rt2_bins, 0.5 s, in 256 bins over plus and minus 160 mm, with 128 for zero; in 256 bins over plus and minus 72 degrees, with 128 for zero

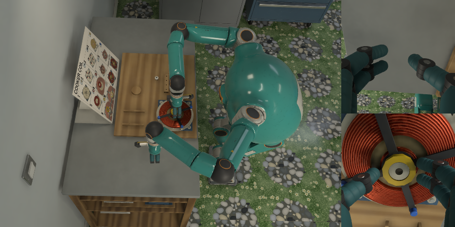R 395 78 67, -2 0 -100, -21 98 1, 47, tips 0 -33 146, 12 32 147, -12 32 147. L 471 369 145, -1 0 -100, 12 -99 0, 26, tips 0 22 145, 12 -21 146, -12 -21 146. Base. Camera 410 985 1552, 0 -51 -86, -100 -8 4

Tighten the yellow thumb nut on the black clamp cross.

0 129 129 128 129 126 234 159 128 128 128 128 128 128 128 128 128 128 128 128 128 128 128 204 128 128 128 128 128 128 128 128 128 128 128 128
